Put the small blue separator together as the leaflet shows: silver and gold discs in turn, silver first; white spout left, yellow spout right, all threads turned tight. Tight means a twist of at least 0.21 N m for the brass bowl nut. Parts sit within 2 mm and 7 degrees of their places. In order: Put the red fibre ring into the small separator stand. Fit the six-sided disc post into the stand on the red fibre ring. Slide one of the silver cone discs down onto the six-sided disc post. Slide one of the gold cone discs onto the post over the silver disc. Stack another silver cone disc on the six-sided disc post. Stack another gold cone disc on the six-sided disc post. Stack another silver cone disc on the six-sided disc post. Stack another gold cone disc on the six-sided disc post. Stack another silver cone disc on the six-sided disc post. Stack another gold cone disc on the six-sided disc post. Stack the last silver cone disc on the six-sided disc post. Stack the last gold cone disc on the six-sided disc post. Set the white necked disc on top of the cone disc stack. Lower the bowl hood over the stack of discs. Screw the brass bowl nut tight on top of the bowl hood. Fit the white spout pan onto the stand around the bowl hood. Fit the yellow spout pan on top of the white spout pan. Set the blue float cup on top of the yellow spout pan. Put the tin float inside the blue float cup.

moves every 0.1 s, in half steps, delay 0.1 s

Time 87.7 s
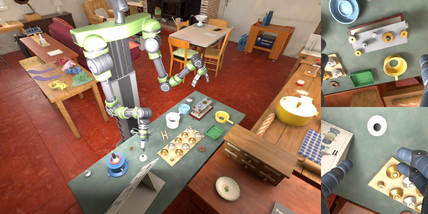C542 R467737420498600499509502600063t500460645i512539647m488539646e404714485 L579705556500600500591500541126t500575645i512426647m488426647e503710560

R615556540501476496500
R607568537501476496500
R597582533501476496500
R574590525500478497500
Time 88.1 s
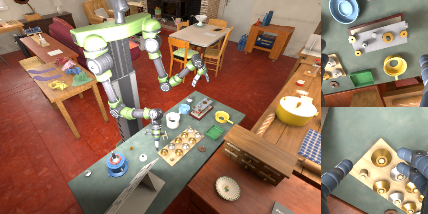C542 R487746427499600499495501600063t500460645i512540647m488539646e412713482 L579705556500600500591500541126t500575645i512426647m488426647e503710560

R544586515500482497500
R518568507500488497500
R501540501
R497516500
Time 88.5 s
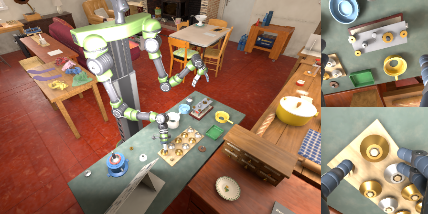C542 R497759430499600499484501599063t500460645i512540647m488539646e415712481 L579705556500600500591500541126t500575645i512426647m488426647e503710560

hold
hold
hold
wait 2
R496500499
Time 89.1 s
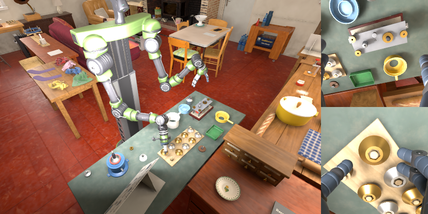C542 R497763430500600499483501598063t500460645i512540647m488539646e415712482 L579705556500600500591500541126t500575645i512426647m488426647e503710560

hold
hold
hold
R499520499500498500500
R499542499501498501500
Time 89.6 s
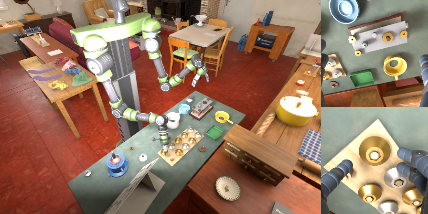C542 R497763430500600499483501598063t500460645i512540647m488539646e414712482 L579705556500600500591500541126t500575645i512426647m488426647e503710560

R499556499
R500552500
R499534501
R499516501
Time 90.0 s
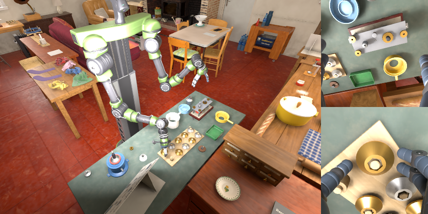C542 R497772430499600500482500598063t500460645i512540647m488539646e415712481 L579705556500600500591500541126t500575645i512426647m488426647e503710560

hold
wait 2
Rt500505500i500495500m500495500
hold
R497500500t500505500i500495500m500495500
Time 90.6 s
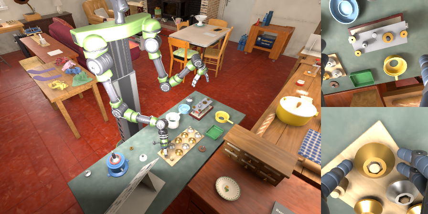C542 R497773430499600500482500598062t500460645i512539647m488539646e415712481 L579705556500600500591500541126t500575645i512426647m488426647e503710560

Rt500504500i500495500m500495500
Ri500498500m500497500
Rt500504500i500497500m500497500
Rt500505499m500496499
Ri500497499
Rt500505499
Rm500496500
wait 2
R499472499
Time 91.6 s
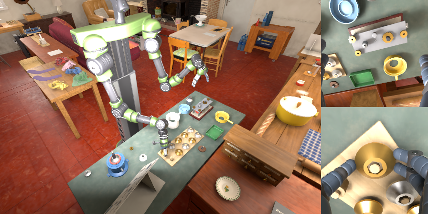C542 R497773430499600500482500598051t500466645i512534646m488534647e415712481 L579705556500600500591500541126t500575645i512426647m488426647e503710560

R496444499501502499500
R483412495501512499500
R465396491500522500500
R443390484500528500500
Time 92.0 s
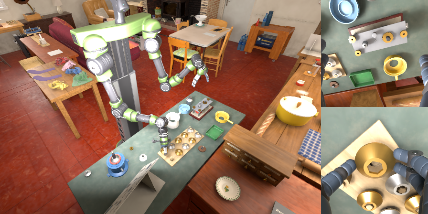C542 R497768430500600500482500598051t500466645i512534646m488534647e414712481 L579705556500600500591500541126t500575645i512426647m488426647e503710560

R428390477500532500500
R415396473500532500500
R406400470500534500500
R401406470501534501500
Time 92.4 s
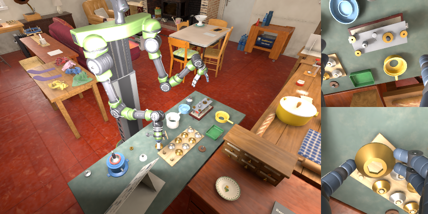C542 R486747426501600500501500600051t500466645i512534646m488534647e411713482 L579705556500600500591500541126t500575645i512426647m488426647e503710560

R398410467500534503500
R396416466500532503500
R392420464499532501500
R389424465500532500500
